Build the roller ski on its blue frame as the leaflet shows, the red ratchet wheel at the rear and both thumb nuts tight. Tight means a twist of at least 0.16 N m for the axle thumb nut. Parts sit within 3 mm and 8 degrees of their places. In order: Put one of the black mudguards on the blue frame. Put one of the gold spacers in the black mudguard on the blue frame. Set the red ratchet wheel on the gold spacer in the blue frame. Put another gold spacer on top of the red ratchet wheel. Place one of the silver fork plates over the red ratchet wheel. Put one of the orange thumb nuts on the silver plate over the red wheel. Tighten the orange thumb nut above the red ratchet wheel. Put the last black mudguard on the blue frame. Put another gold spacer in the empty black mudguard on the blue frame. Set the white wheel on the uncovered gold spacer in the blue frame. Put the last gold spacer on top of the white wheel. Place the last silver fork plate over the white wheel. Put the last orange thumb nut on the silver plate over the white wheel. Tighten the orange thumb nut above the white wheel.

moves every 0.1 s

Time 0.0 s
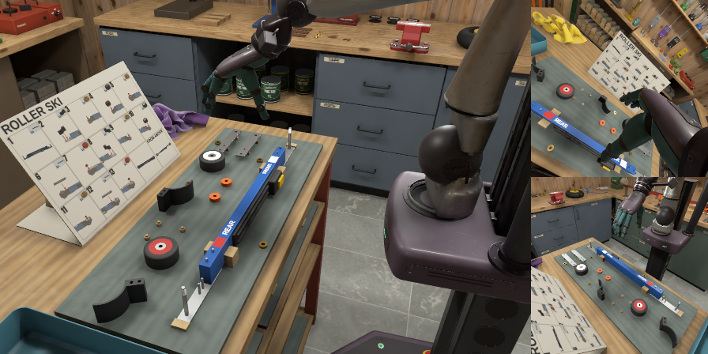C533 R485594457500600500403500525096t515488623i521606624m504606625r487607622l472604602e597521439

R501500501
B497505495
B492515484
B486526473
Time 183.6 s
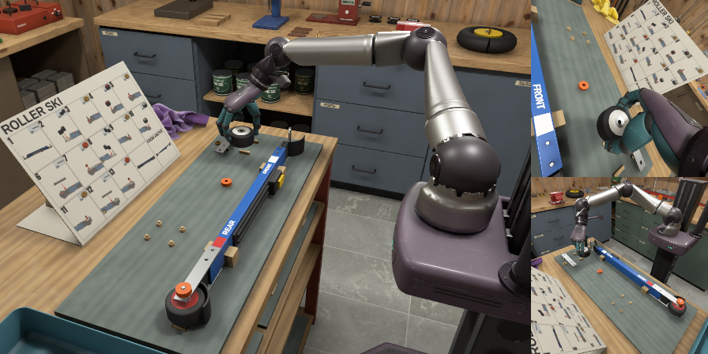C533 R485641524500600500407500464063t515505624i524582625m506582625r490542556l478541551e593580511

R560478525
R560479524
R557481523500499499500
R553485521
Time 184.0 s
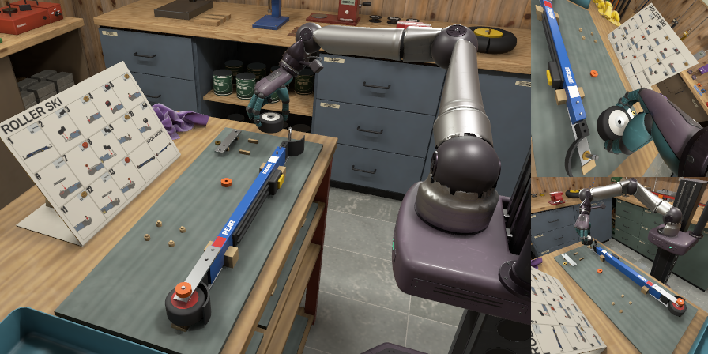C533 R502635532499600500407500463063t515505624i524582625m506582625r490543556l478541551e609578509

R541494517
R529502512
R516506505
R507506502
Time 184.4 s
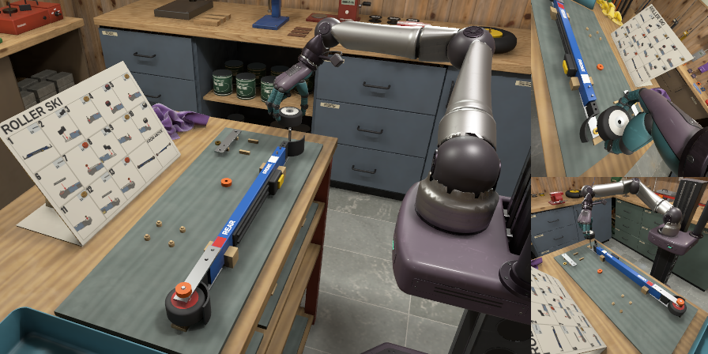C533 R515634538500600500407500463063t515505624i524582625m506582625r490543556l478541551e616578507

R502504499
hold
hold
hold
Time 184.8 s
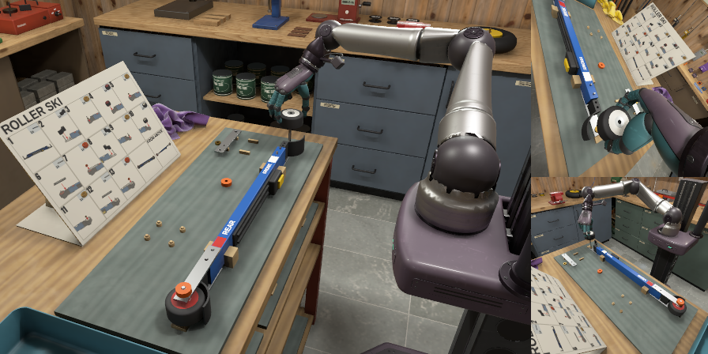C533 R516636538500600500407500463063t515505624i524582625m506582625r490543556l478541551e616579507

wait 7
R500501499
R500503499
R500505498499500500500
R500506498
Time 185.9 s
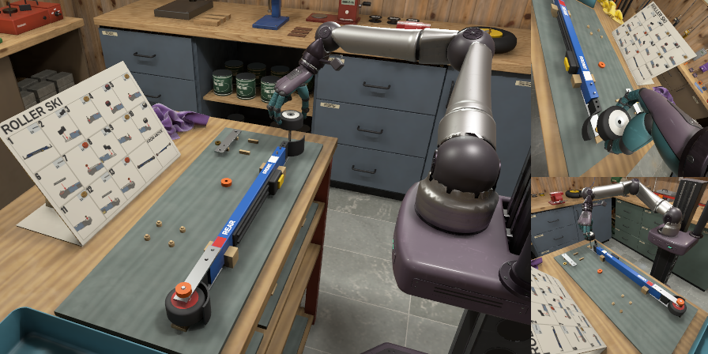C533 R516637538500600500407500463063t515505624i524582625m506582625r490543556l478541551e616579507

R500505498
R500504499
R500502499
R501501499
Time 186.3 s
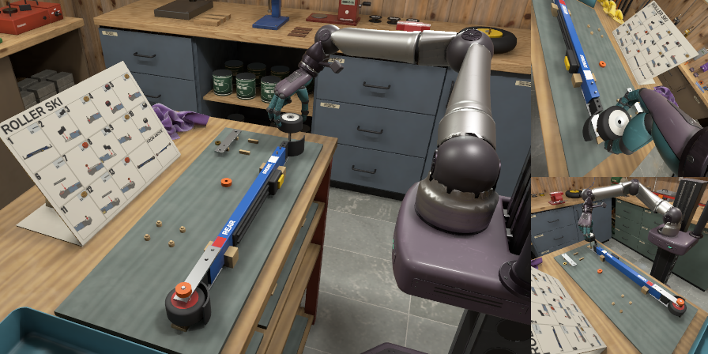C533 R516639538500600499407500463063t515505624i524582625m506582625r490543556l478541551e616580508

hold
hold
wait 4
R500504498e501506502
R500510498
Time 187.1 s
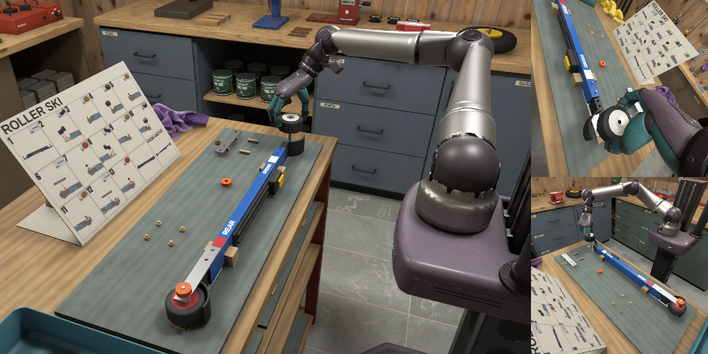C533 R516639538500600499407500463063t515505624i524582625m506582625r490543556l478541551e616581508

R500519498
R501525499
R501529498
R500529499
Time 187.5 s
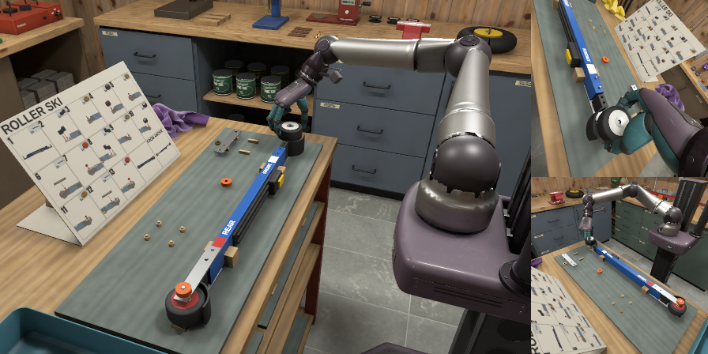C533 R516647538500600499407500463063t515505624i524582625m506582625r490543556l478541551e616585509

R500524499
R500516499
R501508499
hold
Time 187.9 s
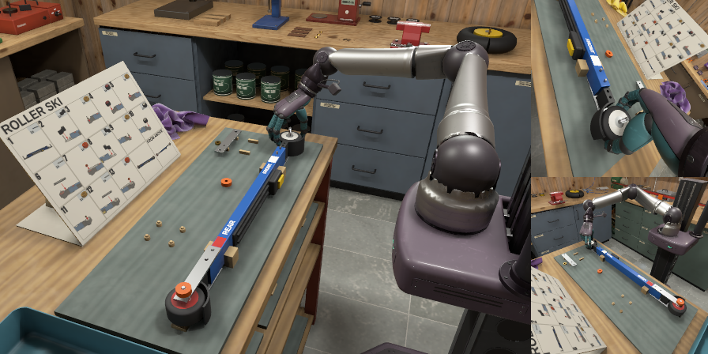C533 R516654538500600499407500462063t515504624i524582625m506582625r490543556l478541551e616588510

R501500499
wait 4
Rt500509500i499495500m500496500
Rt500499500i500499500m500499500
Rt500498500i500502500m500502500
Rt500496500i500504500m500504500
Rt500495500i500509500m500509500r500499502l500499501
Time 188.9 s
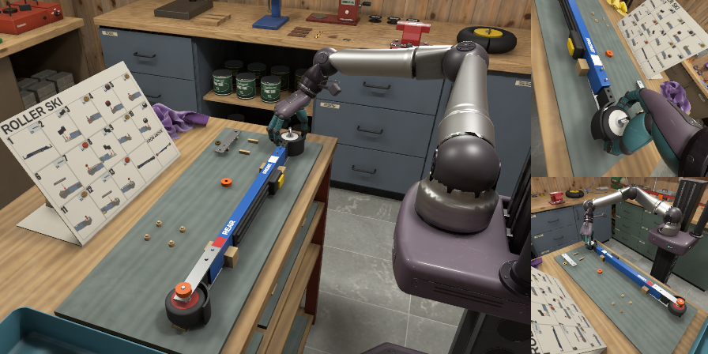C533 R516654538500600499407500463067t515502624i524584625m506584625r490543556l478541551e616588510

Rt500497500i500508500r500496503l501497503
Rt500501500i500505500r500499505l501498505
Rt500503500r500499504
R500498498r500500507
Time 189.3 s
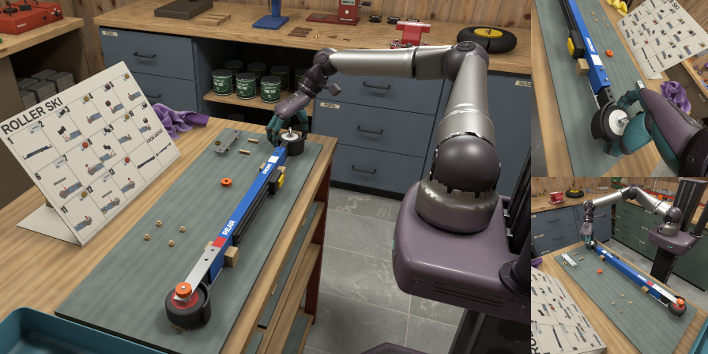C533 R516654538500600499407500463077t515500624i524592626m506592625r490541560l479539555e616588510

R500495499r500499505l500501503
R500490499
R500484499r500500502l500500502
R501481499l500500502
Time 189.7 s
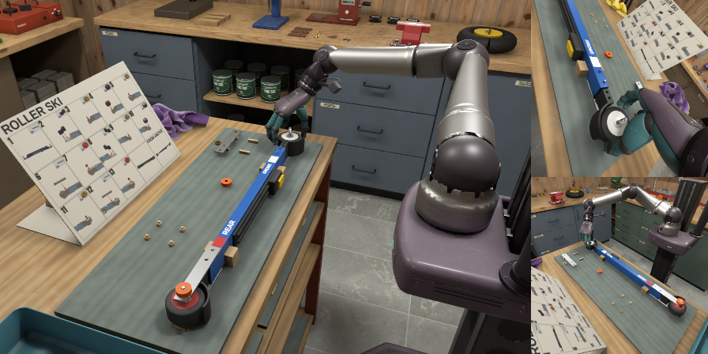C533 R516651538500600499407500463076t515501624i524592626m506592625r490540565l479540558e616587510

R501482499e501494498
R501486499l500500501e501498499
Re501499499
R500496498
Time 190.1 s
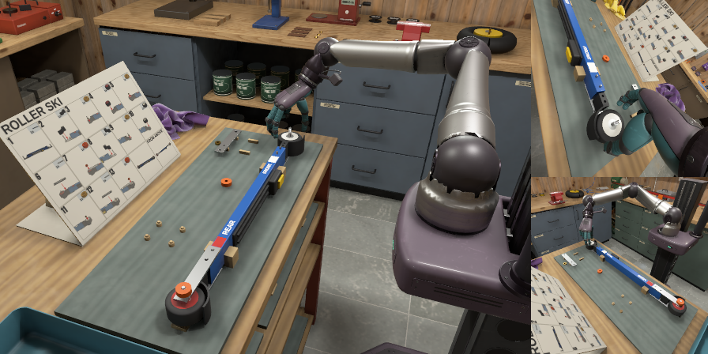C533 R516647538500600499407500463076t515501624i524592626m506592625r490540566l478540559e616585509

hold
hold
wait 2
Rt500499500i499502500m500494499
Rt499495500i496507500m499474491
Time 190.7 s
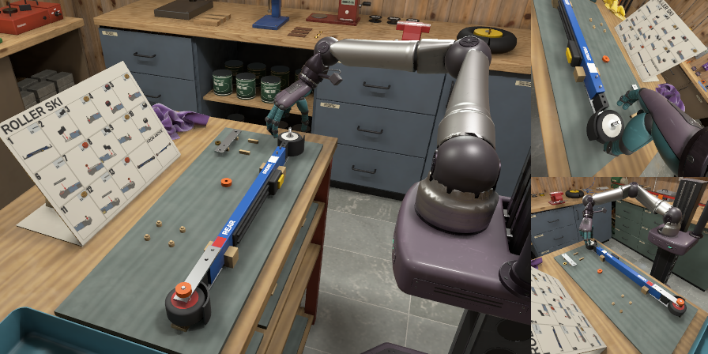C533 R516646538500600499407500463076t515501624i524592626m506591625r490540566l478540559e616585509

Rt500490500i494511499m499459473
Rt500488499i494510499m500462458
Ri496507498m499477463
Rm500490475
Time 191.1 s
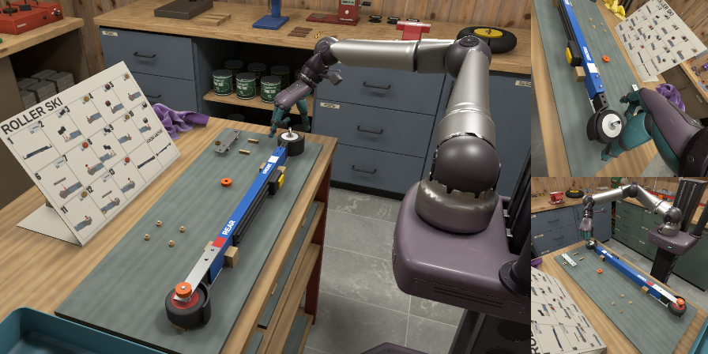C533 R516646538500600499407500463071t515489623i518604625m505547585r490540566l478540559e616585509

Ri497502499m501497489
hold
hold
hold
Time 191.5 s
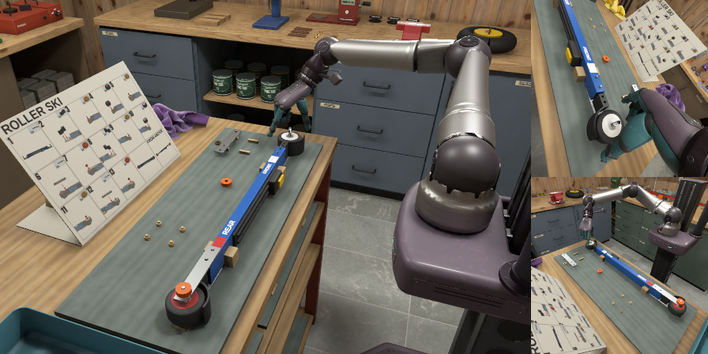C533 R516646538500600499407500463072t515488623i515606624m506544575r490540566l478540559e616585509

R501491499t500510502i500494502
R500482499t500516501i500488502
R499469499500502500500t500515499
R497461499500504500500t500510495i500489498
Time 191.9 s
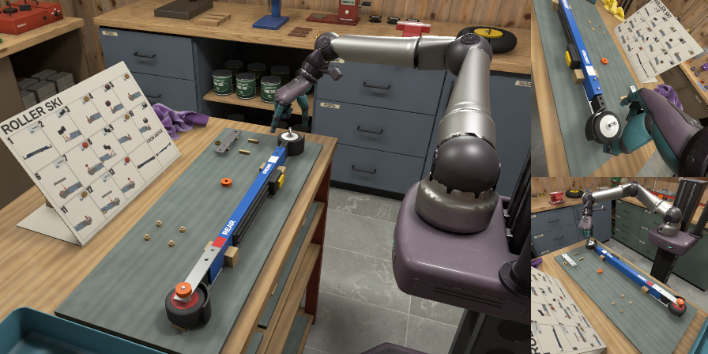C533 R516643538500600499407500463056t515500625i515597626m506544575r490540566l478540559e616582508

R493465500500509500500t500509489i500490492
R489476501500514500500t500511484i500489486e498482494
R485490501500519500500t501511487i501489484
R483500502501522500500t501512492i501490489
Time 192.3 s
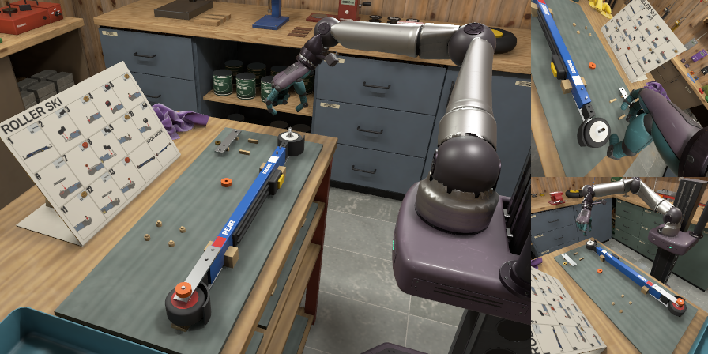C533 R512633538500600499403500476032t516515609i515580612m506544575r490540566l478540559e615576506

R482505502501524500500t501510497i502490495
R481507502501525500500t500505499i501491499
R481506502500525501500i501495500
R481506502500525501500i500497500
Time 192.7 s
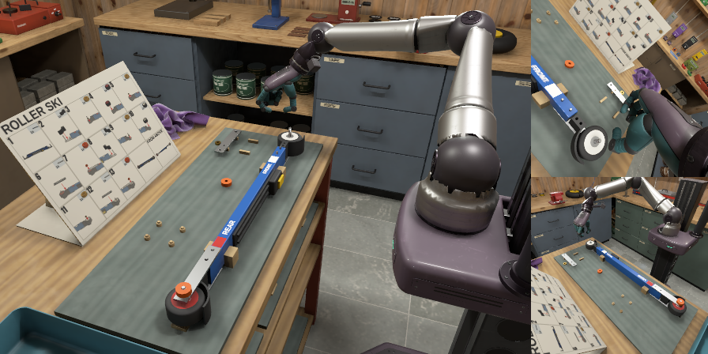C533 R506635539501600499400501504018t517524607i517569608m506544575r490540566l478540559e612568503

R481506502501525500500
R481507501501525500500t501503500
R481507501501525500500t500501499i500497499m500500499r500500499e466469484
R481507502501525500500t501503500i500499500m500500499r500500499
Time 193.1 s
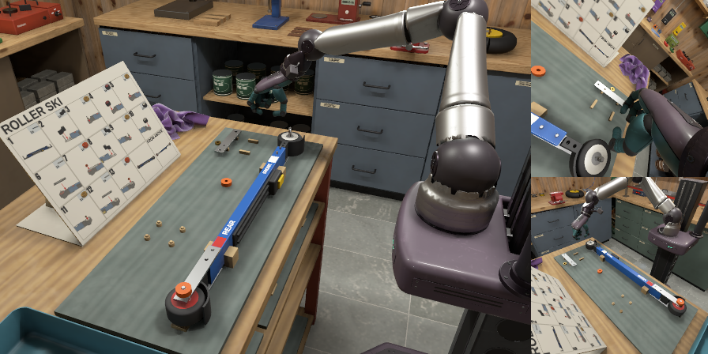C533 R500638540500600499405501532016t517525606i517568608m506543574r490540566l478540559e602558499

R481506502501525500500t500501499i500498499
R481506502501525500500t500500501i500500501m500500501r500500501
R481506502501525500500t500501500i500501500m500500501r500500501
R481506502500525500500
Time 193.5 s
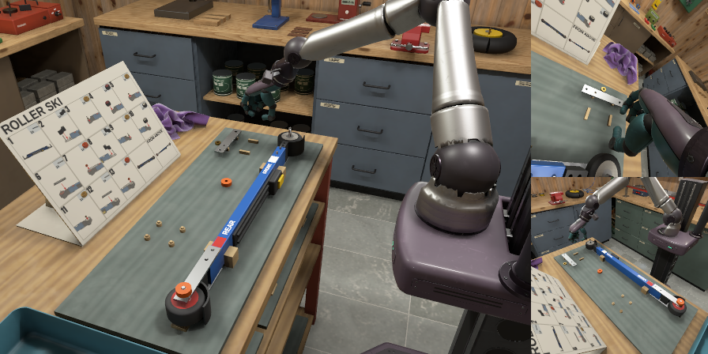C533 R493641541501600499418501557014t517526607i517567608m506543574r490540566l478540559e587548492

R481505503500525500500
R481505502501525500500
R481505503501525500500e452494478
R481506502501525500500t500499500e454499481
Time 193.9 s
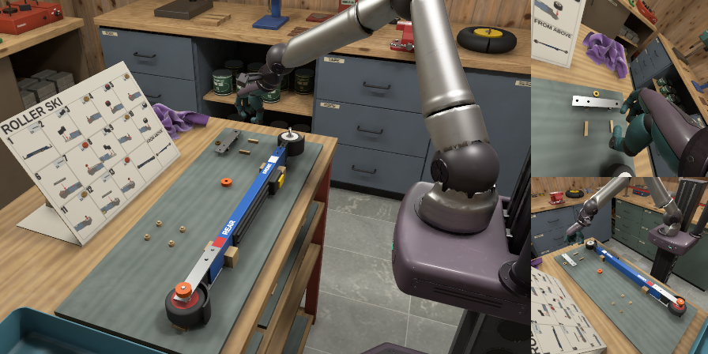C533 R487643542501600499437501578014t517527606i517568607m506543574r490540566l478540559e571544484

R481506503501526500500e457504484
R481506503501526500500
R481506502501525500500
R481507502501525500500
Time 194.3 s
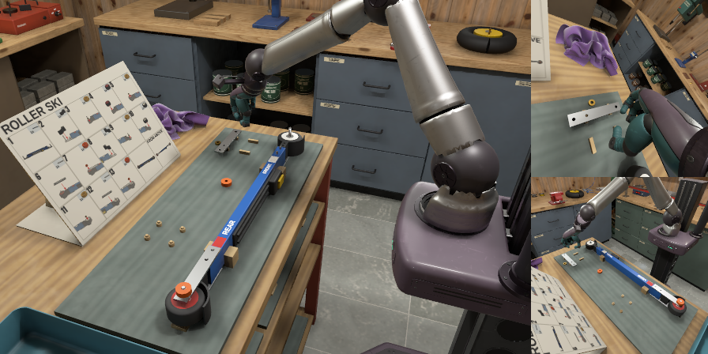C533 R480645544500600499463501593015t517526606i517568607m506543574r490540566l478540559e557546480

R481507502501525500500
R481507502501525500500
R481507502500525500500
R481507502500525500500
